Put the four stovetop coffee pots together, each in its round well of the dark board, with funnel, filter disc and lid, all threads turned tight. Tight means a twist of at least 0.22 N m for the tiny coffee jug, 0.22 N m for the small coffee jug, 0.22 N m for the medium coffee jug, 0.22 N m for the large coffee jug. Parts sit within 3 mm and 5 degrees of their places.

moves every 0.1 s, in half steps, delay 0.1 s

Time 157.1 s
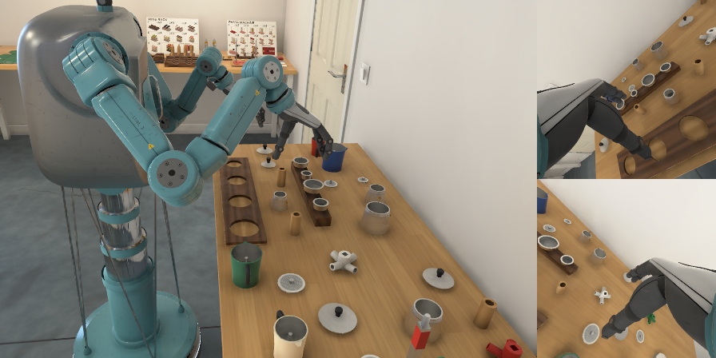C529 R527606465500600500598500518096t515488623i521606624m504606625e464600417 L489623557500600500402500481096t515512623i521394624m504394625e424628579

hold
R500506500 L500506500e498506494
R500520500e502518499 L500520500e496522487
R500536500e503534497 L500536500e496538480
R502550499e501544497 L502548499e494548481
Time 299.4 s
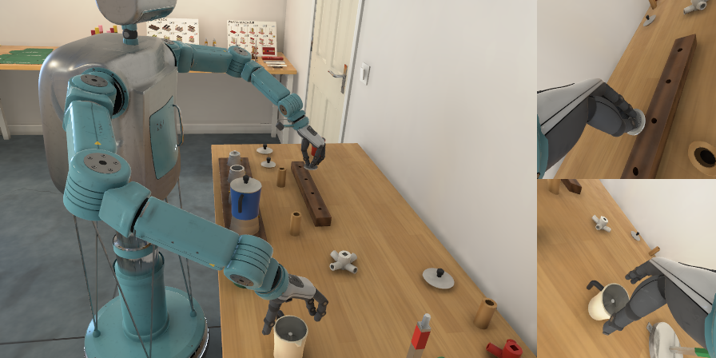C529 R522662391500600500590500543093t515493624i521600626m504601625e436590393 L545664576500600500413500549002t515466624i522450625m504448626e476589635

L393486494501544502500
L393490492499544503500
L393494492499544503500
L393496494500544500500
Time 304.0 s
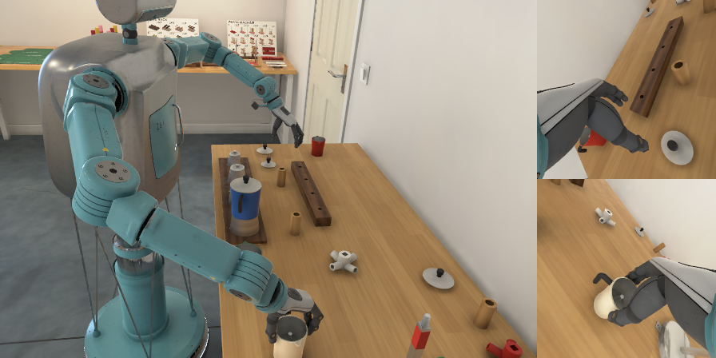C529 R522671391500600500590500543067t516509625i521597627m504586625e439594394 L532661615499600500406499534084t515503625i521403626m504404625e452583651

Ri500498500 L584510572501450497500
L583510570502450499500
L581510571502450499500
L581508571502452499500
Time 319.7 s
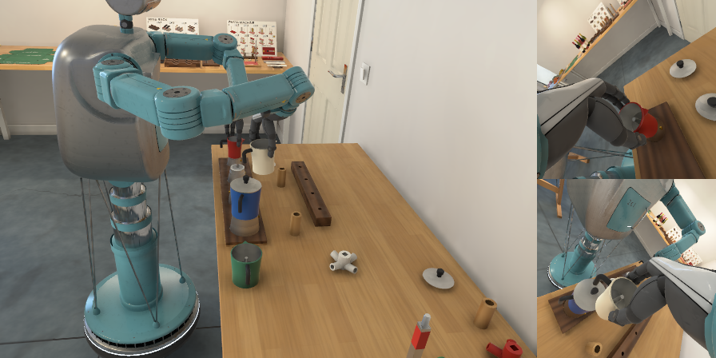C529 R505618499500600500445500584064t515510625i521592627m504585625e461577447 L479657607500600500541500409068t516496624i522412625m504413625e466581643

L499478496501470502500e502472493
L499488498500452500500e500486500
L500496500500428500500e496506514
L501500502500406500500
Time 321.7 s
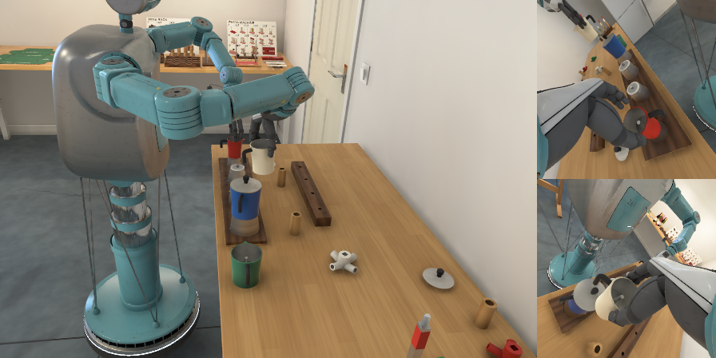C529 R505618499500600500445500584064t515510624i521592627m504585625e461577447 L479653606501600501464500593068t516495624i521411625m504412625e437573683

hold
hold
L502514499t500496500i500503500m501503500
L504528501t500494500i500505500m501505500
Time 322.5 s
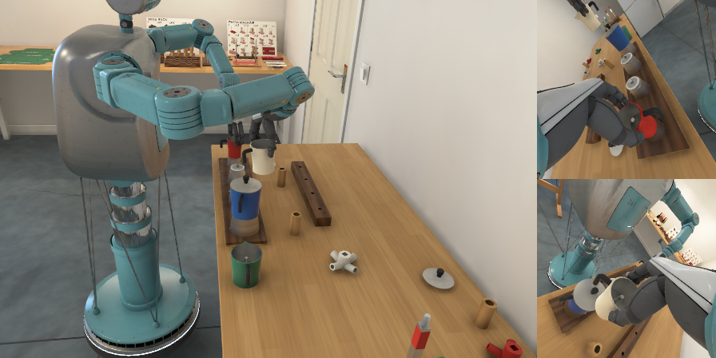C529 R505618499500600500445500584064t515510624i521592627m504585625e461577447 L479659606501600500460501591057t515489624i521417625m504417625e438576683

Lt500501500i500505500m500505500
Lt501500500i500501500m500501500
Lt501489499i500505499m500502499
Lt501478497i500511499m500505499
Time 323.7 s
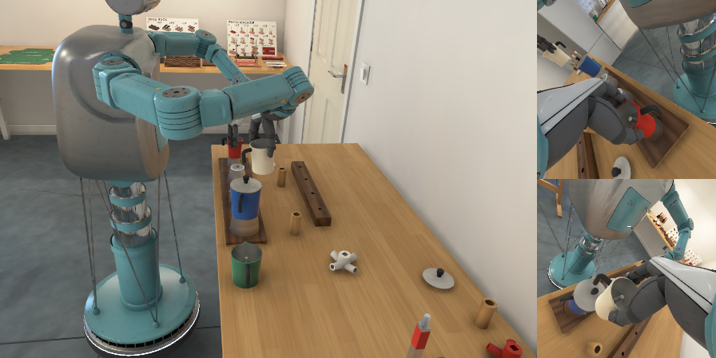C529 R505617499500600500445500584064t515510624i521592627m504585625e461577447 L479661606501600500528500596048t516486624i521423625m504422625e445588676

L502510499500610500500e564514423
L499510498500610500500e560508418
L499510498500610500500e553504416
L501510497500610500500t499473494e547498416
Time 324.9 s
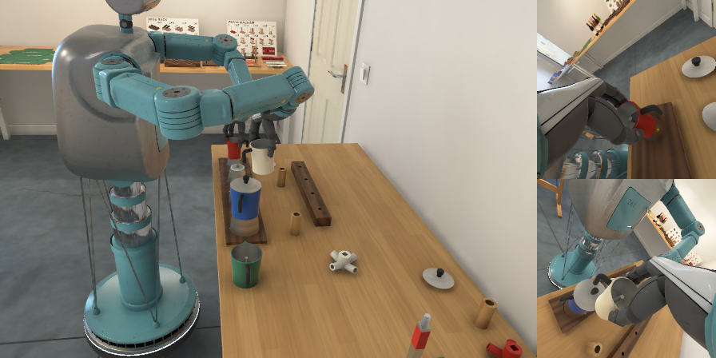C529 R505618499500600500445500584064t515510624i521592627m504585625e461577447 L479661606499600500551500414048t516486624i521423625m504422625e466582641

hold
hold
L497502499t499478497i499513498m500508499
L497498499t500492499i500505499m500503499
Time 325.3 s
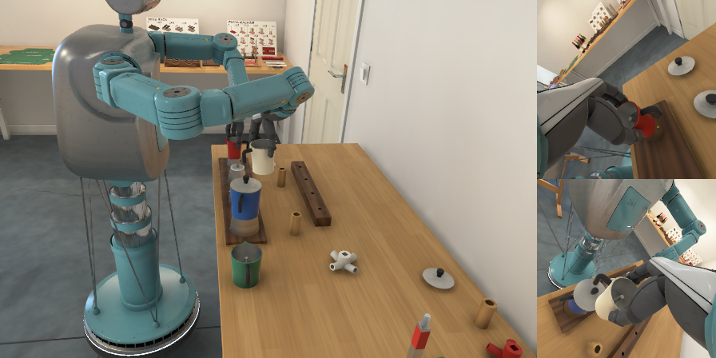C529 R505618499500600500445500584064t515510624i521592627m504585625e461577447 L480661606499600500541500409048t515486624i522423625m504422625e466581640

L497498499t500501500i500499500m500500499
Lm500499500
L500498500t500501500i500498500m500498500
L500496500t500501500i500498500m500498500
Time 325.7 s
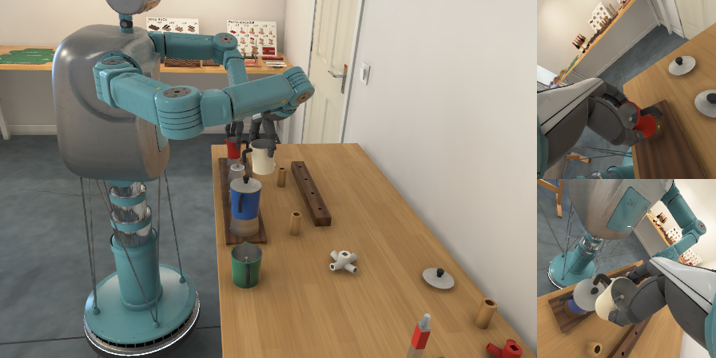C529 R505618499500600500445500584064t515510624i521592627m504585625e461577447 L479660606499600500541500409052t515488624i522421625m504420625e466581640

L500486500t500504500i500495500m500495500
L500474500t500509500i499490500m500492500
L498470501500492500500t500507500m500494500
L496472499500482500500t500503500i499496500
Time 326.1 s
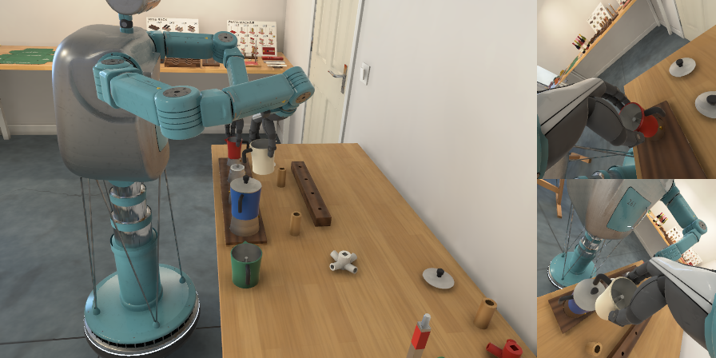C529 R505618499500600500445500584064t515510624i521592627m504585625e461577447 L479657606499600500540500409062t515492624i522415625m504415625e466579641

L497482499500466500500
L500492500502448499500t500499500i500501500
L501498502500422500500e497510516
L501500502500402500500
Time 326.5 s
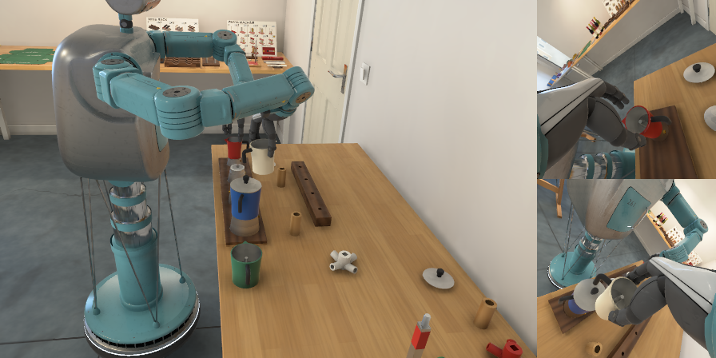C529 R505618499500600500445500584064t515510624i521592627m504585625e461577447 L479653606500600500562500422069t515495624i521411625m504412625e466579643

L500500500500392500500
L500500500500390500500e479512553
L499500503500390500500
L501500502500390500500e465504570
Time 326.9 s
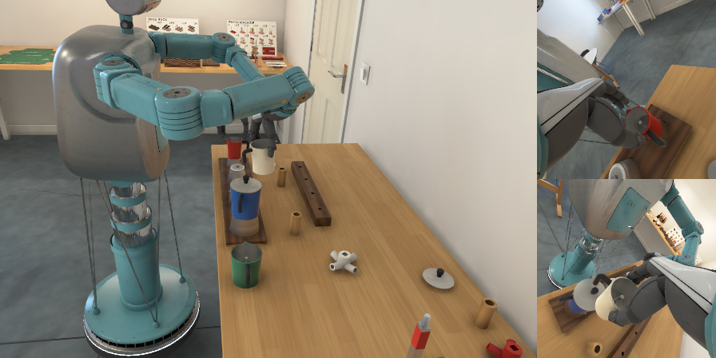C529 R505618499500600500445500584064t515510624i521592627m504585625e461577447 L479653606500600500599500488068t515495624i521411625m504412625e463582651

L498500501500390500500
L498500501500390500500e448498580
L498500501498390501500
L500500500498390501500e436488575
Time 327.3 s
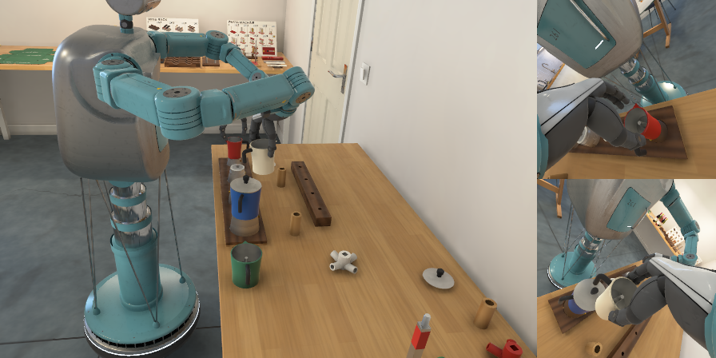C529 R505618499500600500445500584064t515510624i521592627m504585625e461577447 L479653606500600500568500573068t515495624i521411625m504412625e450582671

L498500501500392500500
L498500501502396499500e446468549
L497500499499414498500e465458528
L499500498497434499500
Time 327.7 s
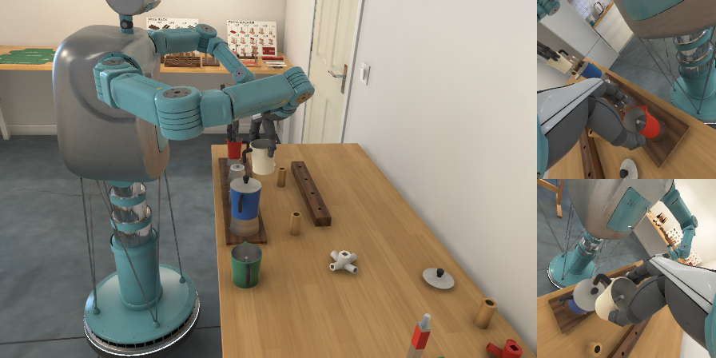C529 R505617499500600500445500584064t515510624i521592627m504585625e461577447 L478653606500600501496499600068t515495624i521411625m504412625e439576682

L499500498498444501500
L499498498498448501500e489484506
L499498498498466501500
L500500500500486500500
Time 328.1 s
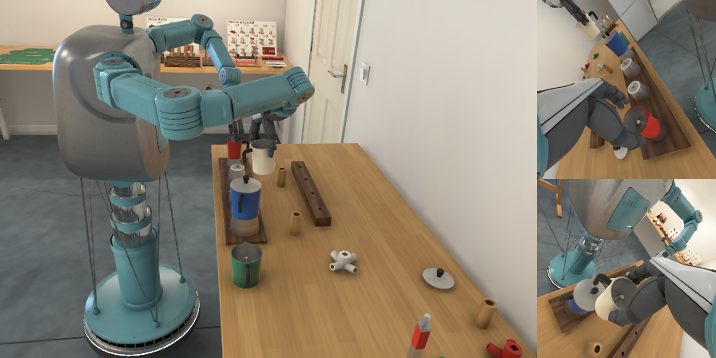C529 R505617499500600500445500584064t515510624i521592627m504585625e461577447 L478653606500600500458500591068t515495624i521411625m504412625e437572683

hold
hold
L501514502t500498500i500502500m500502500e499518503
L503528501t500494500i500505500m500505500e501532502
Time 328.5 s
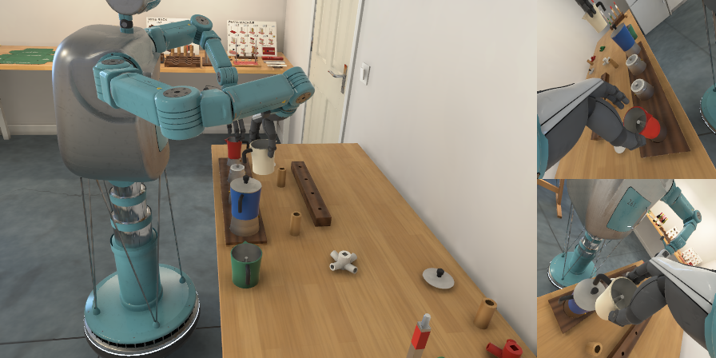C529 R505618499500600500445500584064t515510624i521592627m504585625e461577447 L478653606501600500455500589068t515495624i521411625m504412625e436573683

L503536501
L503534501t500495500i500505500m500505500
L500520500t500495500i500505500m500505500
Li500505500m500505500
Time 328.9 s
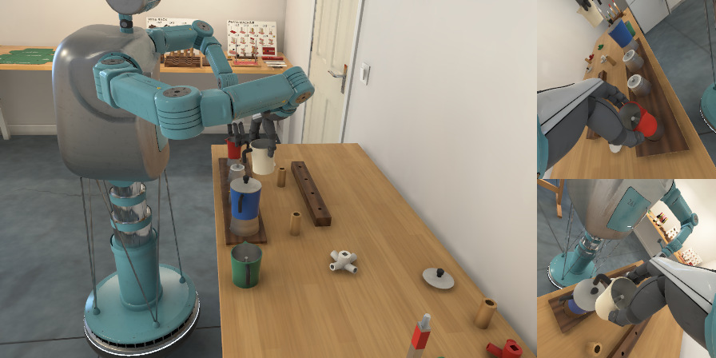C529 R505618499500600500445500584064t515510624i521592627m504585625e461577447 L479660606500600500455500589058t515490624i521416625m504417625e437578683

Lt500496500i501500500m500505500
Li500502500m500501500
Lt501486498i500509499m500503499
L500502500t502476496i499516498m500507498
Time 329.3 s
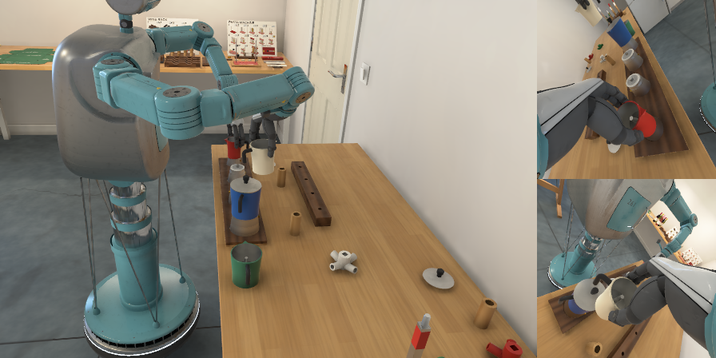C529 R505618499500600500445500584064t515510624i521592627m504585625e461577447 L479660606500600500455500589051t515486624i521420625m504420625e437578683

L500506500500508500500t502474495i499517497m500508498e503508497
L500510500500520500500t502473494i499518497m500510498e505510496
L501512502500538500500e507512496
L501510502501552502500e512524490
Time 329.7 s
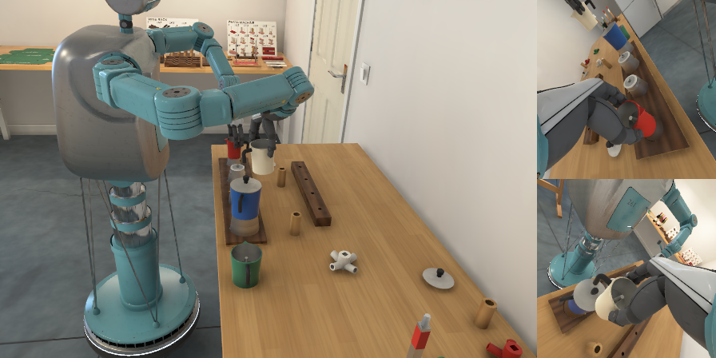C529 R505618499500600500445500584064t515510624i521592627m504585625e461577447 L479661606501600500469500595049t516485624i521421625m504422625e438579682

L501510502501570502500e516544484
L498510501500586500500
L498510501500596500500
L500510500501606502500t499473494
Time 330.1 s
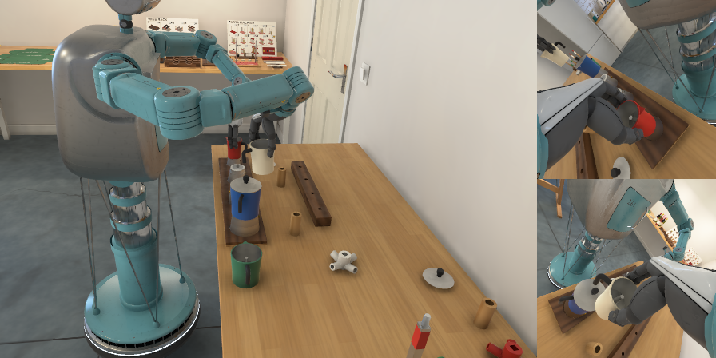C529 R505618499500600500445500584064t515510624i521592627m504585625e461577447 L479661606501600500518500598049t516485624i521421625m503422625e441586679

L500510500501610502500e563516428
L500510500500612500500e562508419
L500510500500612500500e557504417
L500510500500610500500e549502417
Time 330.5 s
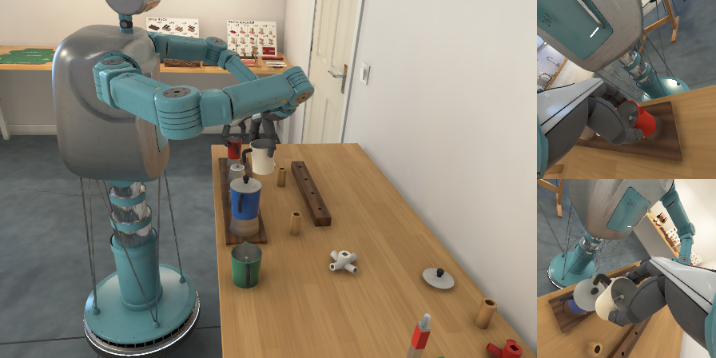C529 R505618499500600500445500584064t515510624i521592627m504585625e461577447 L479661606501600499584500554048t515485624i521421625m503422625e454589665

L500510500502610499500e542494420
L500510500502612499500e537486423
L499510498502612499500e527486435
L499510498502612499500e519488448
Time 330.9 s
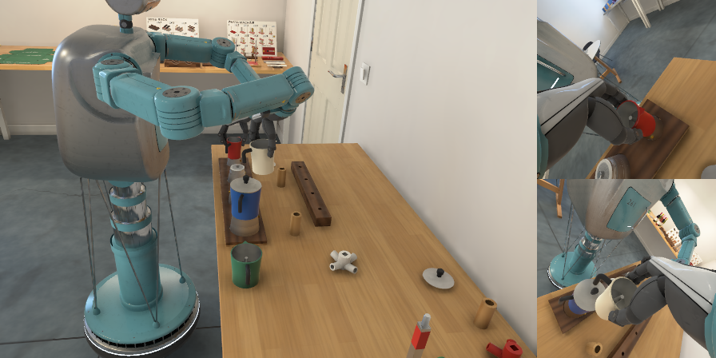C529 R505618499500600500445500584064t515510624i521592627m504585625e461577447 L479661606500600499597500476048t515485624i521421625m503422625e463587649

L500510500500612500500e514486458
L500510500501610502500e509482470
L497510499500582500500
L497510499500540500500
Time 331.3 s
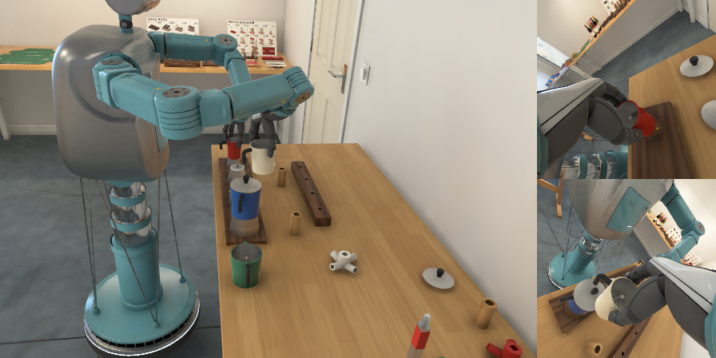C529 R505618499500600500445500584064t515510624i521592627m504585625e461577447 L479661606500600500551500414048t515485624i521421625m503421625e466583641

hold
hold
L498508501t500475495i499517497
L498502501t500488498i500508499m501504499
L498498501t501500500i500499500m500500501
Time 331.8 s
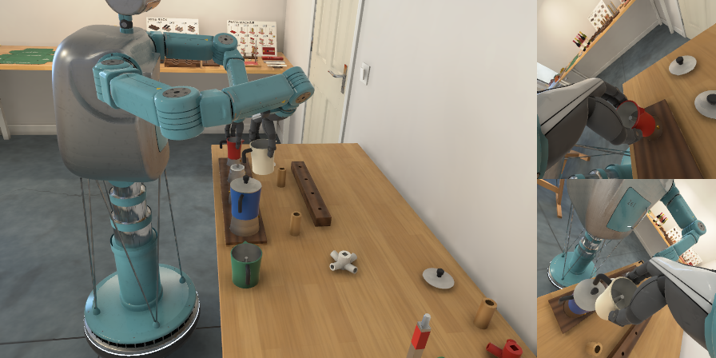C529 R505618499500600500445500584064t515510624i521592627m504585625e461577447 L479661606500600500542500409049t515485624i521421625m503421625e466581640

L498496501t500501500m500499500
Lt500501500i500498500m500498500
Lt500501500i500498500m500498499
L500496500t500502500i500497500m500497500
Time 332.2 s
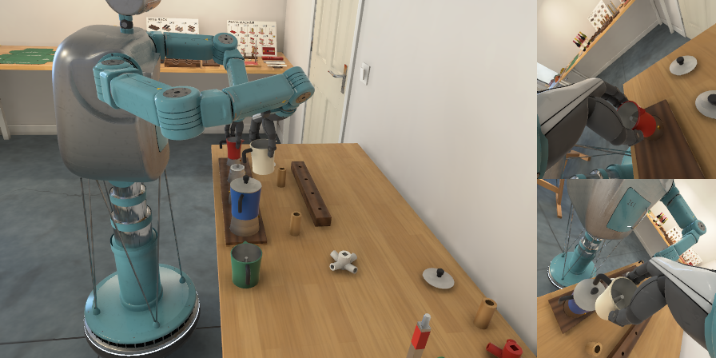C529 R505618499500600500445500584064t515510624i521592627m504585625e461577447 L479661606500600500542500409054t515488624i522419625m504419625e466581640

L500486500t500509500i500492500m500492500
L500476500500498500500t500509500i500494500m500494500
L500470500500492500500t500505500
L500472500500482500500
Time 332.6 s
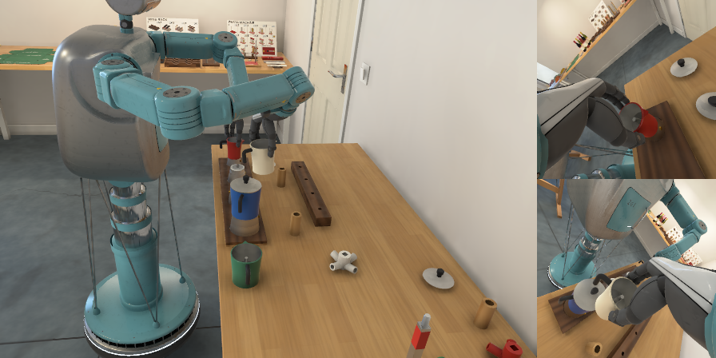C529 R505618499500600500445500584064t515510624i521592627m504585625e461577447 L479658606500600500543500409067t515495624i522412625m504413625e466580641

L498480501500466500500t500499500
L500490500500448500500e498502507
L500498500500422500500e496510514
L500500500500398500500
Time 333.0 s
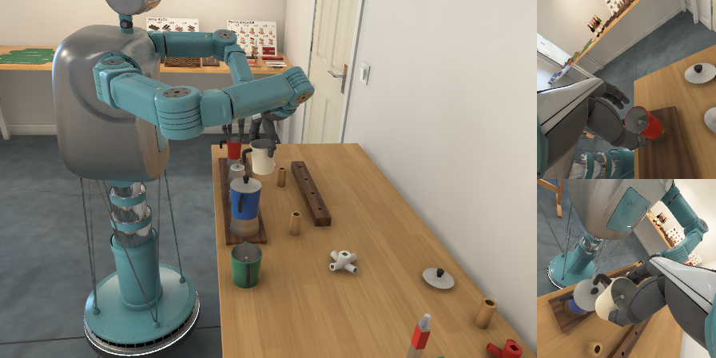C529 R505618499500600500445500584064t515510624i521592627m504585625e461577447 L479653606500600500564500423068t515495624i522412625m503412625e466578643

L499502503501386502500e485520545
L499502503500384500500
L500500500500384500500e469508569
L500498500500384500500
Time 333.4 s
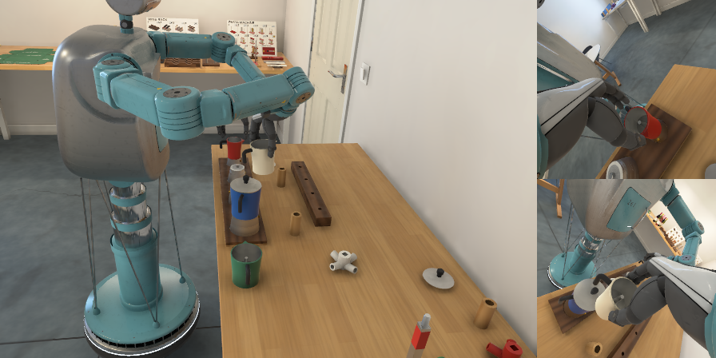C529 R505618499500600500445500584064t515510624i521592627m504585625e461577447 L479654606500600500600500504068t515495624i522412625m504412625e460582656

L498500501500386500500e452500580
L498502501498386501500
L500500500500384500500e436490581
L498500501500386500500
